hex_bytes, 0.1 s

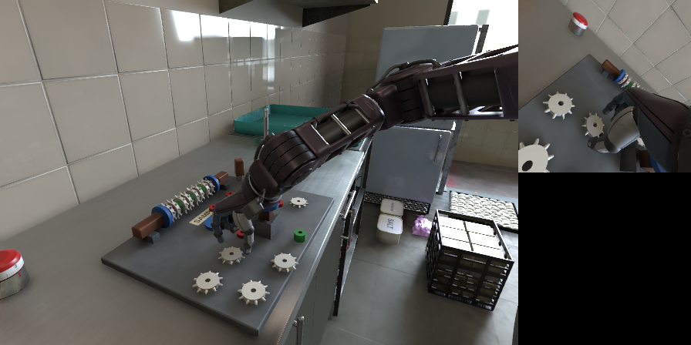R -50 320 422, 0 100 0, -83 0 55, 29, tips 13 10 104, 13 68 106, 6 36 62, -8 33 55, -18 32 50. Base. Camera 372, 0 40 92, 100 1 0

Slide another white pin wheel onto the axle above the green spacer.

7F781A852800800800A1D800800800800800800800800800800800800800800800800800800
